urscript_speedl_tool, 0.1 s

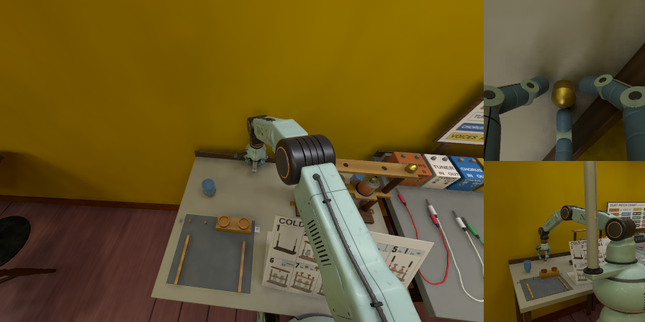R 61 757 563, 0 100 0, 10 0 99, 37, tips 0 -27 146, 22 13 146, -23 13 146. Base. Head 6 52. Camera 1516, 0 79 61, 100 0 0

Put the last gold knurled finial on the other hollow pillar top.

speedl(in_tool([0.000, 0.000, 0.000, 0.00, 0.00, 0.00]), a=5)
rq_move(201)
set_thumb([0.000, 0.000, 0.000])
set_index([-0.011, -0.006, 0.000])
set_middle([0.009, -0.006, 0.000])
set_base([0.000, 0.000, 0.00])
set_head([0.00, 0.00])
